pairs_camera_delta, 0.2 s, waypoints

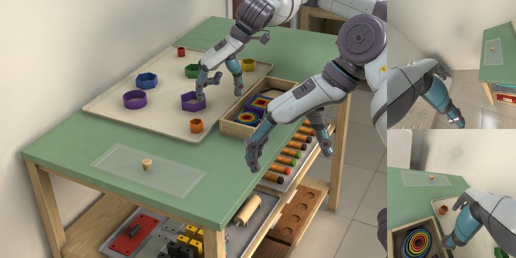R 73 -103 1507, 7 84 54, -98 14 -10, 60, tips 21 3 153, 22 113 155, 9 54 92. L 183 47 984, 6 84 55, 99 -12 8, 119, tips 22 14 152, 30 -130 154, 6 -130 154. Base. Camera 843, -6 -84 -54

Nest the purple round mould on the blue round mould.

R: position x=-96 y=-18 z=+55 rotation rx=-0.1 ry=+1.2 rz=+0.6 grip=+1 thumb thumb_x=+0 thumb_y=-1 thumb_z=+0 index index_x=+0 index_y=+0 index_z=+0 middle middle_x=+0 middle_y=+0 middle_z=+0 | L: position x=+0 y=+0 z=+0 rotation rx=+0.1 ry=+0.1 rz=+0.1 | base forward=+0 left=+0 turn_left=+0.0
